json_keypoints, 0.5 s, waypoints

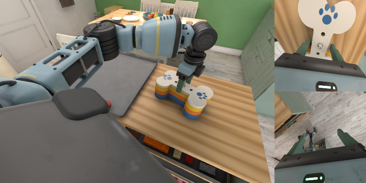R 383 -360 230, 1 0 -100, 0 -100 0, 110. L 575 202 96, 0 1 -100, 100 2 0, 68. Base. Head 46 46. Camera 156 58 465, 49 50 -72, 72 -70 0
{"right": {"points": [382.5, -360.1, 350.3, 383.3, -294.9, 230.4, 383.3, -424.9, 230.2]}, "left": {"points": [574.5, 200.9, 215.5, 618.6, 202.5, 95.6, 530.9, 200.5, 95.4]}, "base": [0.0, 0.0, 0.000], "head": [0.798, 0.801]}

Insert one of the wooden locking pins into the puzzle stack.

{"left": {"points": [556.1, 226.8, 254.3, 598.2, 225.1, 134.4, 514.6, 229.8, 134.2]}}
